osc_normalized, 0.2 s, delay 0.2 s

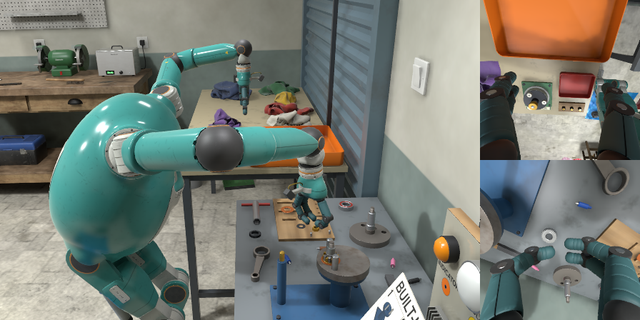R 531 -248 133, 10 0 -100, -53 85 -5, 13, tips 0 -16 130, 12 14 130, -12 15 130. L 362 499 252, 1 0 -100, 0 -100 0, 126, tips 0 75 145, 12 -74 147, -12 -74 147. Base. Camera 344 -1220 726, 0 92 -38, 100 -1 -2

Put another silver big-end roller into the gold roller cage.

[0.029, 0.255, -0.149, -0.006, 0.054, 0.152, 0.79, 0.000, 0.000, 0.000, 0.000, 0.000, 0.000, 0.000, 0.000, 0.000, 0.000, 0.000, 0.000, 0.000, 0.000, 0.000, -1.00, 0.000, 0.000, 0.000, 0.000, 0.000, 0.000, 0.000, 0.000, 0.000, 0.000, 0.000, 0.000]
